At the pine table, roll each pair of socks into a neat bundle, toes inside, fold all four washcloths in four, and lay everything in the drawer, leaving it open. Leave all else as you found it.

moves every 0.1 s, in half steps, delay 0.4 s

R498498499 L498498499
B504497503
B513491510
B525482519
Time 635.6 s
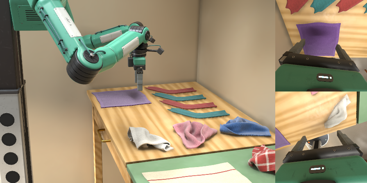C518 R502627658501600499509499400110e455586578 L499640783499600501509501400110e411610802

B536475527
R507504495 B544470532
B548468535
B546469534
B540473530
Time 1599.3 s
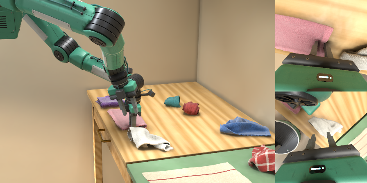C518 R494649637530595509593473473040e474549552 L495681674496599515526515405023e417597705

L496502507500500500496
hold
L495504504500500500496
hold
hold
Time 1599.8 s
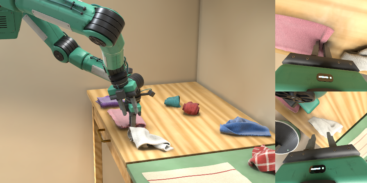C518 R494649637530595509593473473040e474549552 L495681675496599515526516405016e417597706

hold
L496504503500500500497
hold
L496504503500500500497
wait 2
L494490506497498501500
L493474512496498500500
L493466517495500497497
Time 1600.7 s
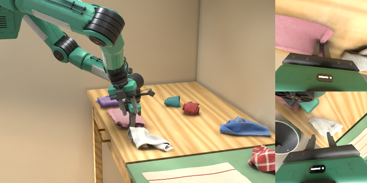C518 R494649637530595509593473473040e474549552 L495681675496599516526516405012e417597706

L493464517495500497500
L492464519496500500500
L494464520496500500500
L493464521492500498497
L491464525488500496500
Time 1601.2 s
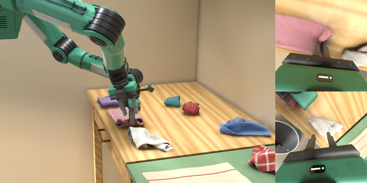C518 R494649637530595509593473473040e474549552 L494675678497599512526513404009e414600713

L490464531488500496500
L488466535488500498500
L487464536488500498500
L488468535488500496500
L492480523492500498500
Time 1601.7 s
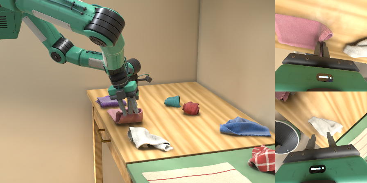C518 R494649637530595509593473473040e474549552 L492666684499600505526505404007e409602722

L495492509
hold
hold
hold
hold
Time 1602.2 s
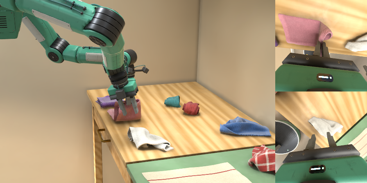C518 R494649637530595509593473473040e474549552 L490659691501600496526496404006e404603730

L498500499
hold
hold
hold
L494490515492500498500
L490482531482500495500
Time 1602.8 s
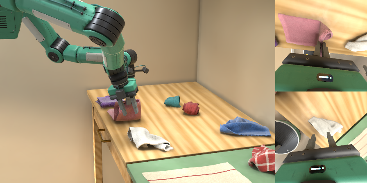C518 R494649637530595509593473473040e474549552 L490660691501600497526497404006e404603730

L488482539479500493500
L487488538480500494500e472502540
L489492537480500494500
L490496536480498494500
L487500536479498493500
L487504536476500494500
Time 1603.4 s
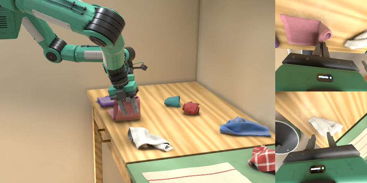C518 R494649637530595509593473473040e474549552 L489657695503599487526486404006e399604735

L487512538474500493500
L489516537476500494500
L488520535476500494500
L489520533477500492500
L489524533479500493500
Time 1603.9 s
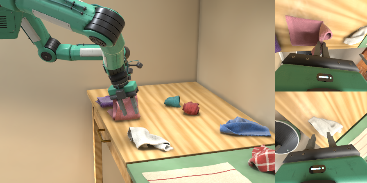C518 R494649637530595509593473473040e474549552 L486657706510593465525464410005e388606745

L490526531482500495500
L489530528484500496500
L490532527484500496500
L491530525484500496500
L493526521485500494500
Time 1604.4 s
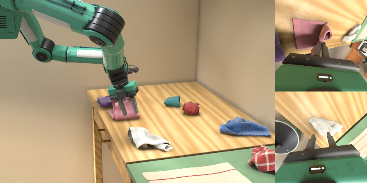C518 R494649637530595509593473473040e474549552 L483663716515583447522445420005e382607748

L493520517490500497500
L495516513494500499500
L495512513496500498500
L494510511496500498500
L495508509496500498500
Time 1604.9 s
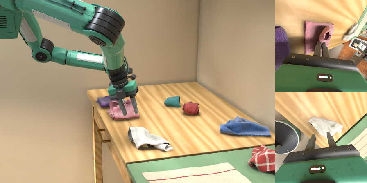C518 R494649637530595509593473473040e474549552 L481672722518574435519433429005e381607748

L496504507496500500500
hold
hold
L498498499
hold
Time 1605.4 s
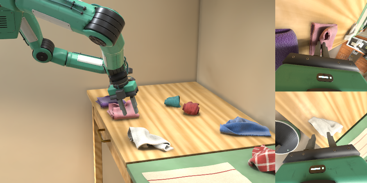C518 R494649637530595509593473473040e474549552 L481675725519571432519430431005e382607748

L498498499500500500510
L498496499500500500504
hold
L497494501501500498507
L497494501501500498515
L498494499
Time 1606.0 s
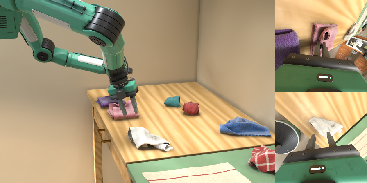C518 R494649637530595509593473473040e474549552 L481675726518571432519430432014e383607748

L498492499498500499509
L498492499
L498494499
L497494501
L496494507502500501500
